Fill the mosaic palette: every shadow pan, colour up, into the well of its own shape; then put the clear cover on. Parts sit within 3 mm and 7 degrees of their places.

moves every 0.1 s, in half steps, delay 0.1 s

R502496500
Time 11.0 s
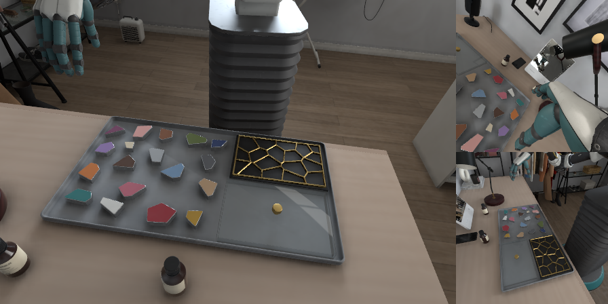C544 R434563384501600500501500400096t515488623i521606624m504606625r487607622l472604602e413556474

Rm500498500
Ri498500500m500481499r500489501l500498501
R504496501i496500500m500456485r500458494l502476507
Ri495500500m502445462r502437467l506446496
Rm502459456r503450448l507439468
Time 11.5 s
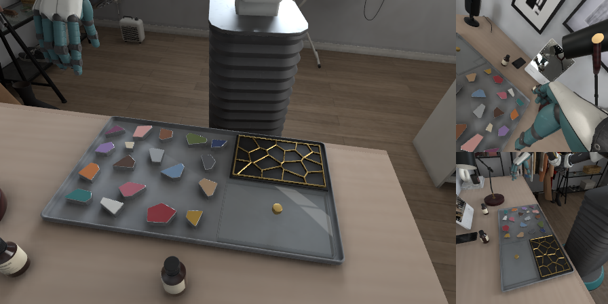C544 R434563384501600500501500400086t515488623i518605624m504572617r487577620l473589608e413555474

Ri498500500m502483469l505462455
Rl501489465
Rm500499494l500500486
Rm500500496r500500495l501500495
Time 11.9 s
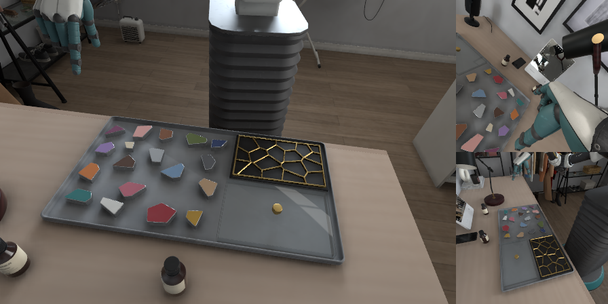C544 R434563384501600500501500400072t515488623i516605624m506544578r490540571l478538564e413555475

R502498500l501501496
Rr500501497l500501497e499494506
Re503492506
R504498499e508492509
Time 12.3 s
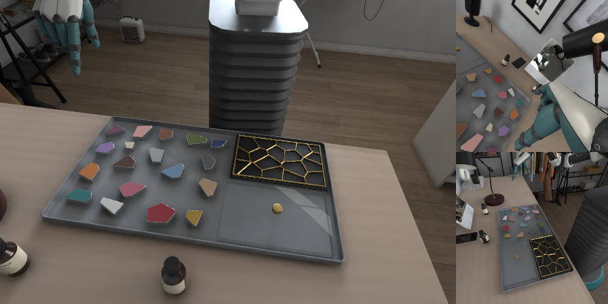C544 R434563384501600500501500400072t515488623i515605624m506544575r490540566l479539560e413555475

Re508490511
Re510486512
Re513484514
Re515482516
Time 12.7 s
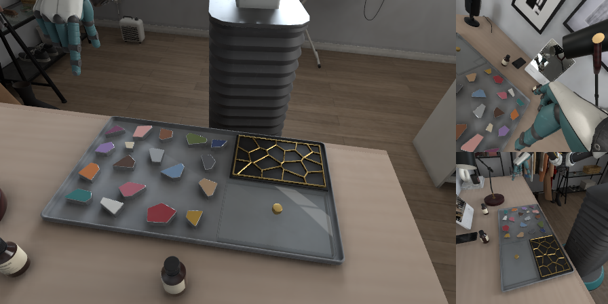C544 R434563384501600500501500400072t515488623i515605624m506544575r490541566l479539560e415554476

Re515482516
Re515482516
Re517482513
Re517480513
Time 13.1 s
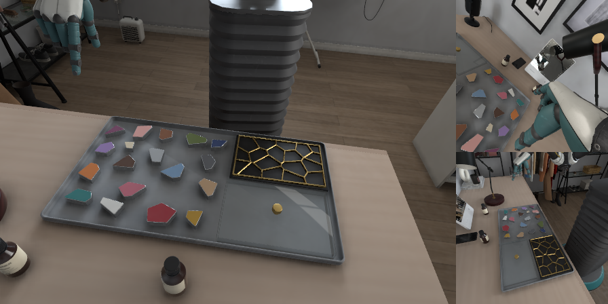C544 R434563384501600500501500400072t515488623i515605624m506544575r490541566l479539560e419551478

R502496500e517480513
Re512480512
Re510484510
Re508488509
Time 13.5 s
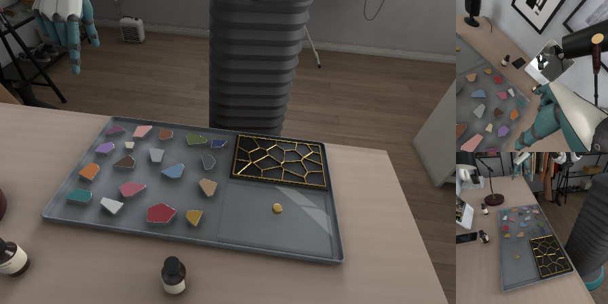C544 R434563384501600500501500400072t515488623i515605624m506544575r490541566l479539560e422548480

hold
Re501492504
hold
hold
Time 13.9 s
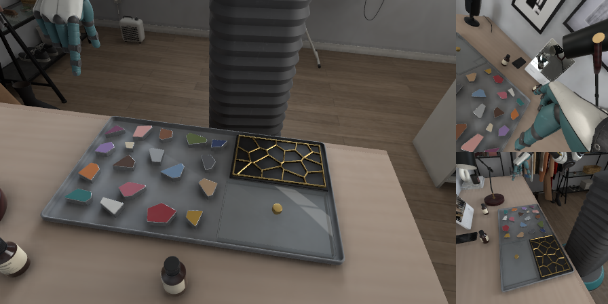C544 R434563384501600500501500400072t515488623i515605624m506544575r490541566l479539560e424547481

hold
hold
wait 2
B499499504
B498497512
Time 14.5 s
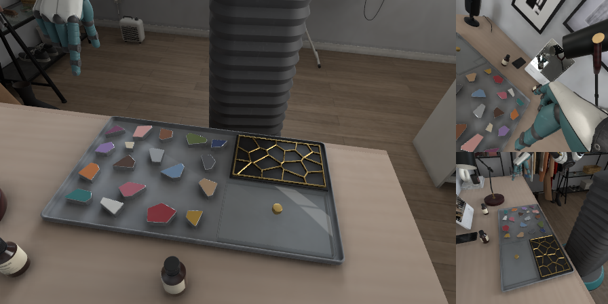C544 R434563384501600500501500400072t515488623i515605624m506544575r490541566l479539560e424547481

B496494522
B494491531
R500496502 B492488539
B491486547
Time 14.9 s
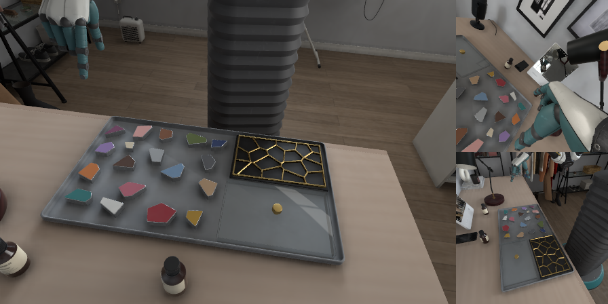C544 R439563380500600500507500400072t515488623i515605624m506544575r490541566l479539560e423547476

B490485554
B489482562
B488480568
B487479573
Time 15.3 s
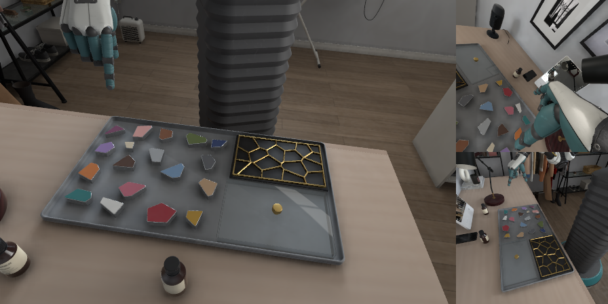C544 R452563371500600500522500402072t515488623i515605624m506544575r490541566l479539560e422546464

B486478576
B486477579
B486476583
B485475585
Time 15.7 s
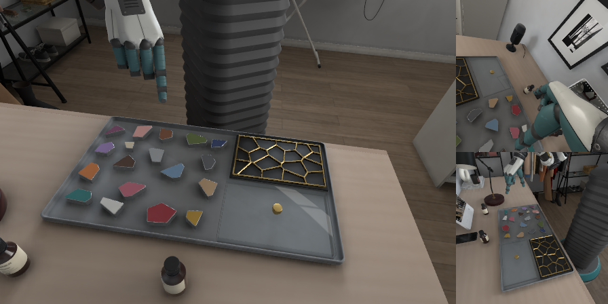C544 R473563362500600500543500410072t515488623i515605624m506544575r490541566l479539560e423546446

B485475585
B485476583
B486477581
B486477579
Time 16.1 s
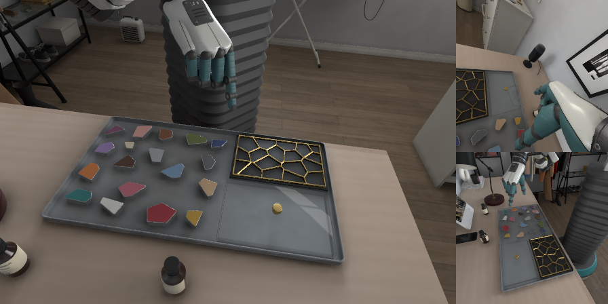C544 R499563357500600500564500423072t515488623i515605624m506544575r490541566l479539560e430547426

B487478576
B487479571
B488481566
B489483559
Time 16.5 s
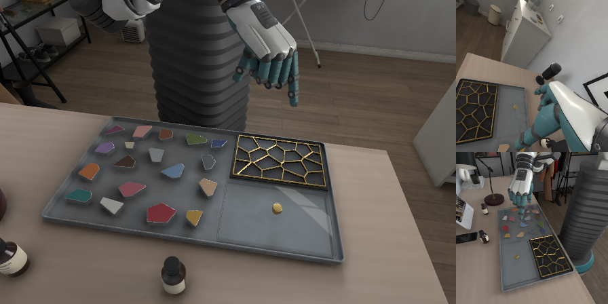C544 R522563359500600500580500440072t515488623i515606624m506544575r490541566l479539560e439547411

B491485553
B492487545
B493490536
B494493528
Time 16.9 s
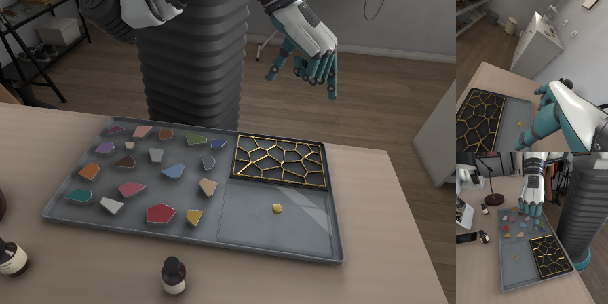C544 R538563363500600500588500453072t515488623i515606624m506544575r490541566l479539560e448547401

B496495519
B498497509
hold
hold
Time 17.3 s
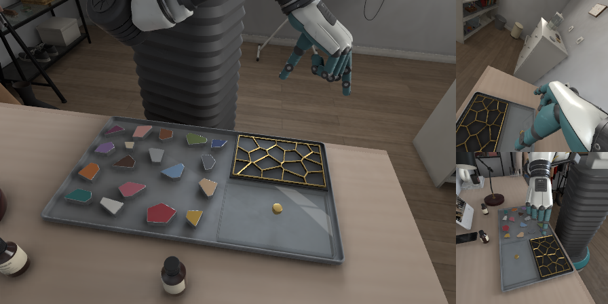C544 R544563366500600500591500458072t515488623i515606624m506544575r490541566l479539560e452547398

hold
E497500
E479499
E449499
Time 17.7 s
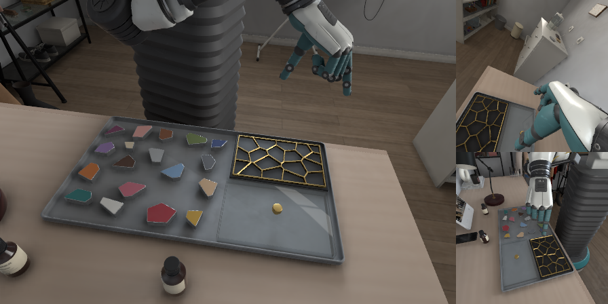C544 R544563366500600500591500458072t515488623i515606624m506544575r490541566l479539560e452547398

E415498
E390497
E380497
E389497
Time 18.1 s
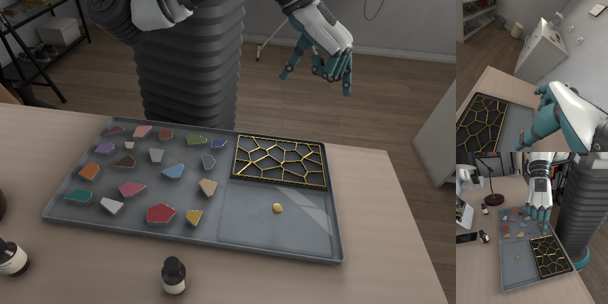C544 R544563366500600501591500458072t515488623i515606624m506544575r490541566l479539560e452546398

E416498
hold
hold
hold
